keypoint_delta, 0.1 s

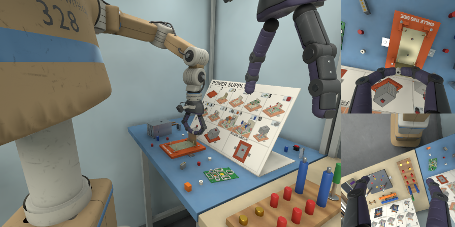R 142 41 243, 0 100 0, -6 0 100, 126, tips 0 -74 146, 0 74 147. L 88 286 695, 0 100 0, -66 0 75, 6, tips 0 12 129, 0 -11 130. Base. Camera 350, -1 27 96, 100 3 0

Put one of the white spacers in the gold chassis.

R500500500 L499518500505499496497499505t500496498i500507496 B500500500
